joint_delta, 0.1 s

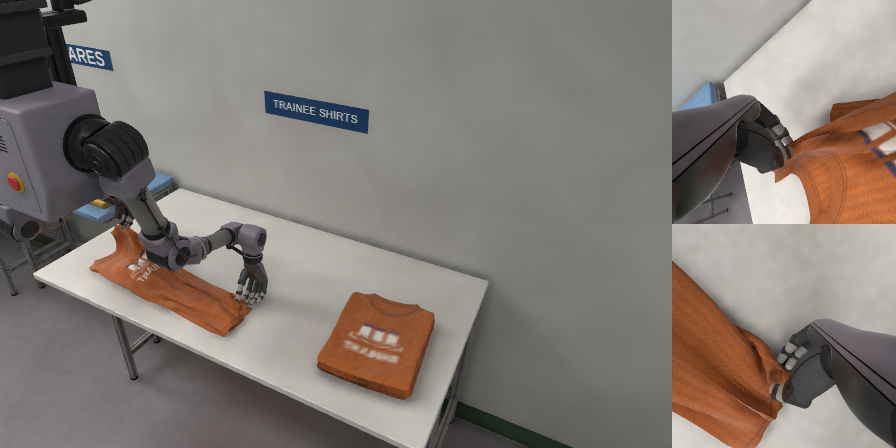R joints 12 -4 62 -4 -83 2, 368 -237 831, -72 0 -70, 70 0 -72, 30, tips 15 24 124, 23 70 125, 5 69 125, -13 68 122, -33 69 109. L joints -4 11 97 10 -70 1, 413 337 915, -24 0 -97, -97 0 24, 0, tips 15 -43 122, 21 -58 125, 5 -57 125, -11 -53 122, -29 -53 109. Torso joints 660. Base. Camera -583 -1060 1900, 76 38 -53, 46 -89 2

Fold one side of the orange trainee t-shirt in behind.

R505500489501506501494t500502500i500496500m500496500r500496500l501497500 Lt503477488i499517493m500509496r500501500l500500500 B500500500
